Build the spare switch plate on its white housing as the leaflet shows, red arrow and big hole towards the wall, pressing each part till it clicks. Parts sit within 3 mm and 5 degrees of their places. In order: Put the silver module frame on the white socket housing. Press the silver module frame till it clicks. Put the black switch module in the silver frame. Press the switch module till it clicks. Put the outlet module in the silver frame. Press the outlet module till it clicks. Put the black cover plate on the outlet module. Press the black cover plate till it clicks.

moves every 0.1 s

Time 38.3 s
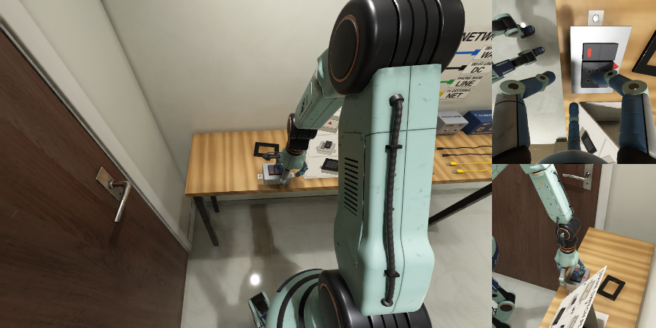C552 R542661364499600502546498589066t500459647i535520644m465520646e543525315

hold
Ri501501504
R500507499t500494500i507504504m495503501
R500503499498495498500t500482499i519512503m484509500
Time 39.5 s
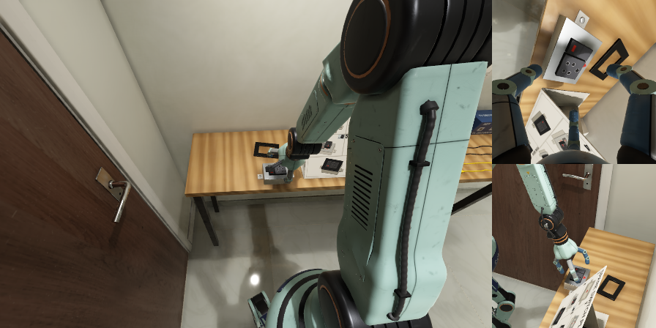C552 R540652372500590543496457590108t500438647i554531647m446530647e542518305

R498496510510491495500
R497496509509492496500
R495497513509485493500
R493497520509474485500
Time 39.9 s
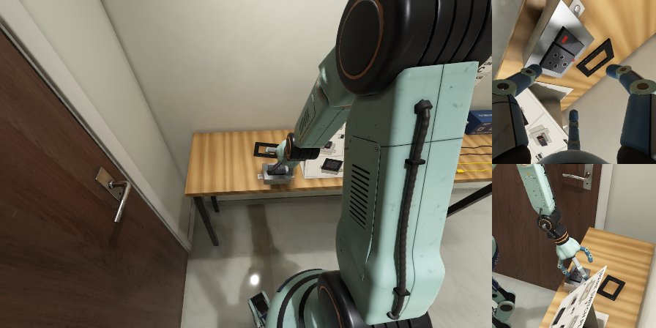C552 R539650378499583555473447580108t500438647i554531647m446530647e541519306

R490498525506467480500
R487500528499464479500
R487504530491468482500
R489510531482476486500
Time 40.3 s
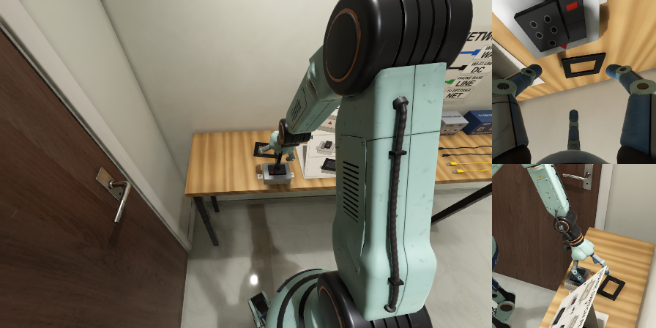C552 R534651390496588548425466556108t500438647i554531647m446530647e540523311

R491513528477479489500
R493514522477476490500
R496515517479473492500
R498515513482474494500
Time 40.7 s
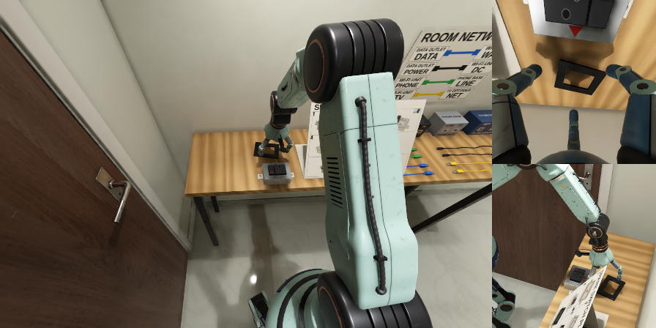C552 R531657399498599515405494530108t500438647i553531647m446530647e539535324

R498515510485479496500
R498514507489488498500
R499512504493495499500
R500507502
